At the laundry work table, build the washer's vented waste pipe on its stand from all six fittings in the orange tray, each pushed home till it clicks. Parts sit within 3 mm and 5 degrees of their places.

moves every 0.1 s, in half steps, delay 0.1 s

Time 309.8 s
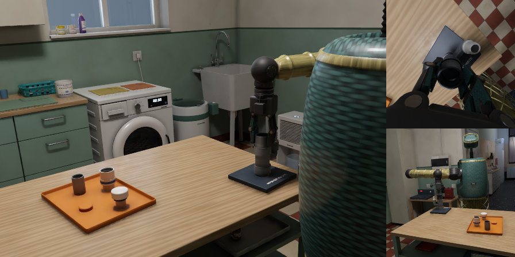C517 R555602551499600501587501450062e670543586

R500500500
R500488500
R497466497
R478454491
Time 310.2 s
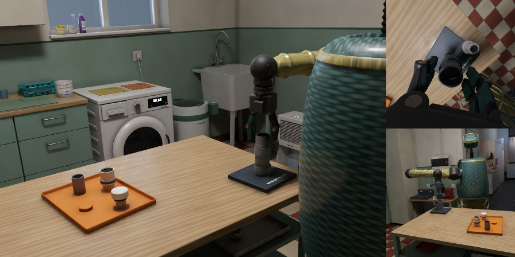C517 R555599551499600500587501450066e669542586

R446460477e431444521
R415476468e395424526
R398494461e373412523
R391506458500500500503
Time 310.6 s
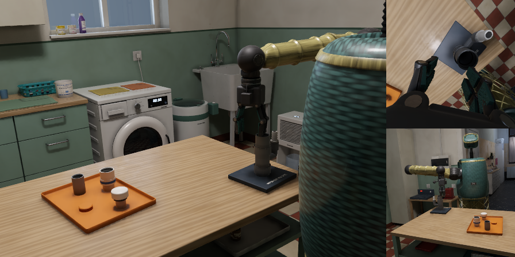C517 R538593545500600500587500450066e648526591

R385514454
R382518453
R382522453
R381524455e355472488
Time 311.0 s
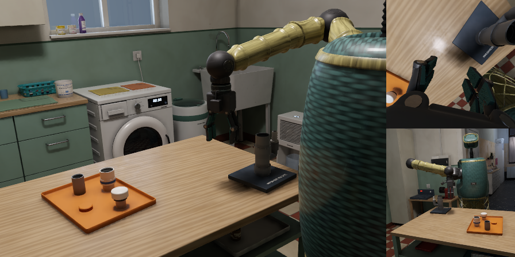C517 R513597536501600500587499450069e615512592

R381526455
R381528455500500502504
R384530454
R384530454500500502504
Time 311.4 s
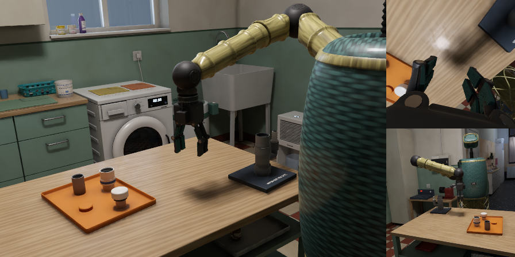C517 R488603526501600500587499450073e583508587

R381530455
R381530457
R383532456e391526458
R385532456e392532452
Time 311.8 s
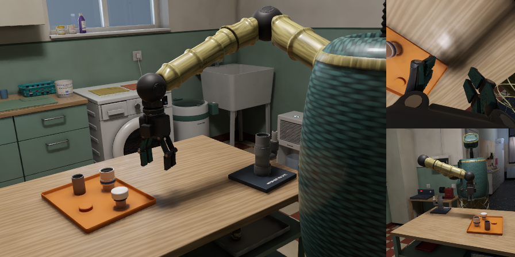C517 R462609517501600500587499450074e557512577

R388532459
R402528464499500504503
R426522472
R454512485
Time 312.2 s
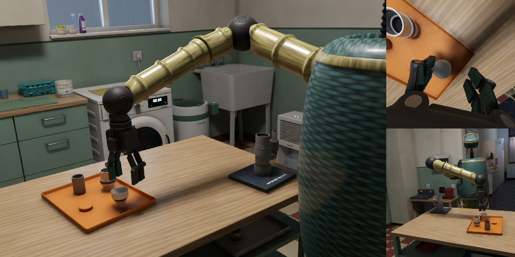C517 R441616509501600499587499450077e538518567

R481504495501500502500
R496500501
hold
hold
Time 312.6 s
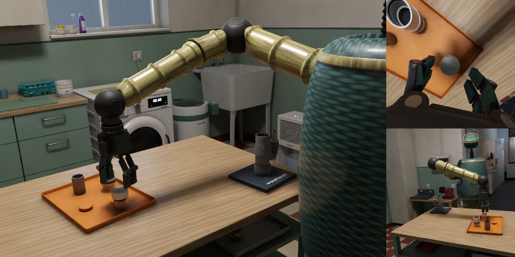C517 R439616508500600500587500450077e536518566

hold
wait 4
R502500500
hold
R500500500
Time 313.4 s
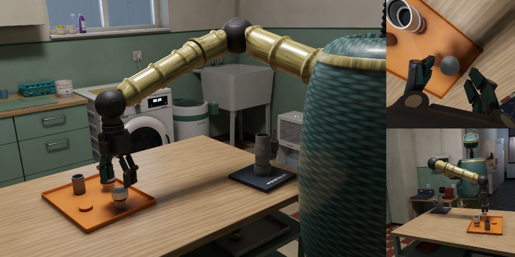C517 R439616508500600500587500450077e536518566

hold
hold
R500514500
R498532501
R498544501
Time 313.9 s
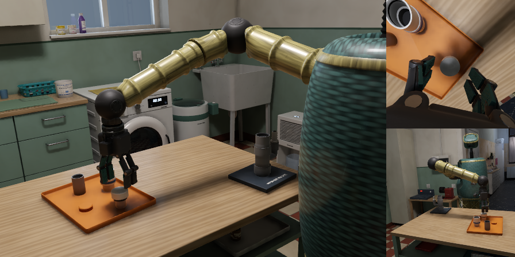C517 R439618509500600500587500450077e535520566

R500546500
R502536500
R500524500500500500460
R500514500500500500460
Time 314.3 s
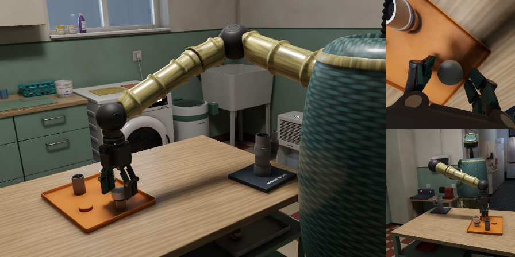C517 R439627509500600500587500450077e533524566

R500506500500500500460
R500498500500500500460
R500498498500500500490
R500484498500500500490
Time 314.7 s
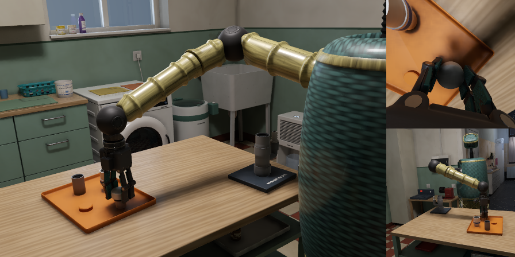C517 R438628509500600500587500450049e533524566

R500466500500500500490
R490444506
R476430515
R447428533
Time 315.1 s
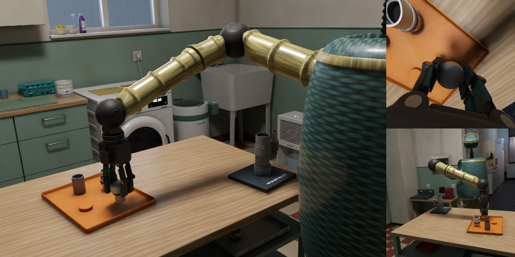C517 R437619510500600500587500451049e535519565

R418434550
R401450563
R396466566
R396480566
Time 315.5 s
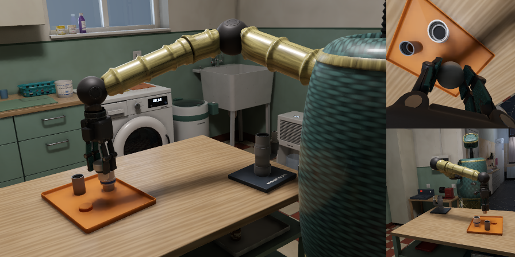C517 R419607522501600499587498450049e527521559

R399492562
R422508549
R449520531
R476516515
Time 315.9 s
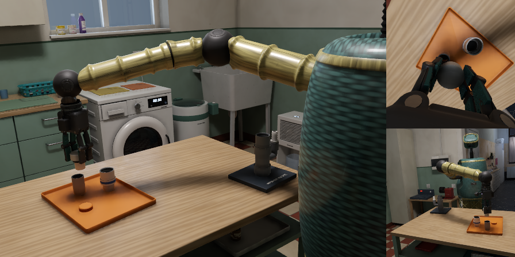C517 R401606534502600499587498450049e517529551

hold
hold
hold
R500502500
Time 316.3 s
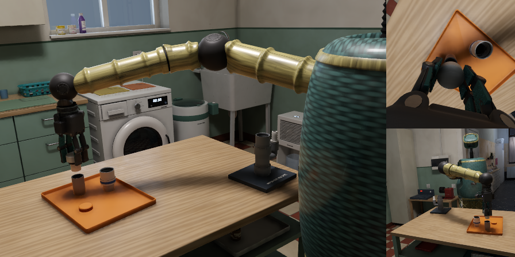C517 R399608535501600500587499450049e516529550

hold
R500502500
hold
hold
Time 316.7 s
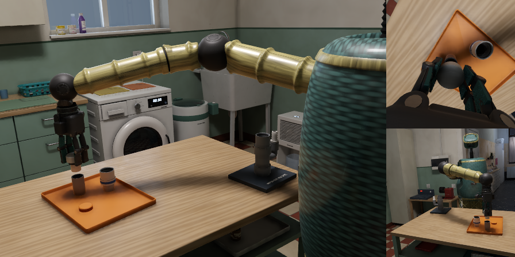C517 R399608536501600500587499450049e516529550

hold
R500508500500500502500
R502516500
R502520500500500502500
R500518500
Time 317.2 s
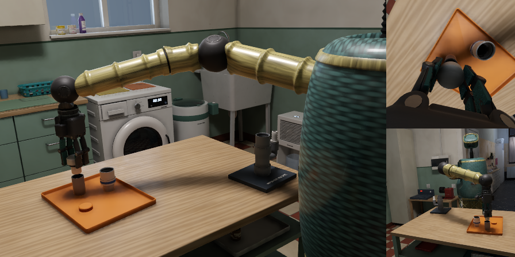C517 R399611536499600499587500450049e516531551

R500518500
R500520500
R500524500
R500526500
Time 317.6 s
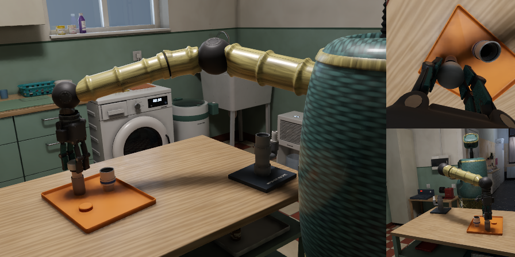C517 R399616536499600499587500450049e516533551

R500526500
R500532500
R500530500
R500538500
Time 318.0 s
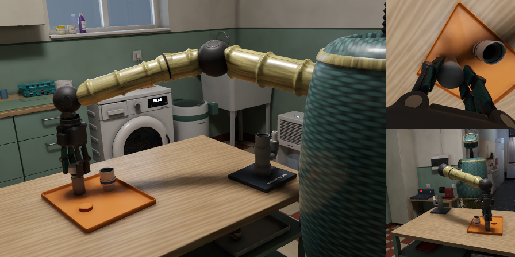C517 R399618536499600500587501450049e516534551

R500544502
R500536502
R500524500
R500510500
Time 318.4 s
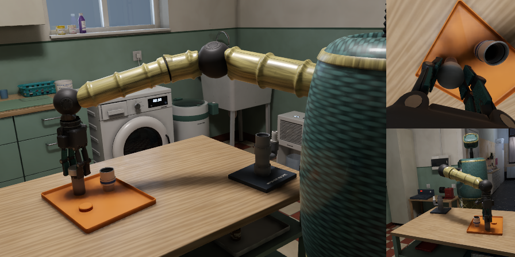C517 R399619536499600499587501450049e515536551

R500494500
R500482500
R500480500
hold
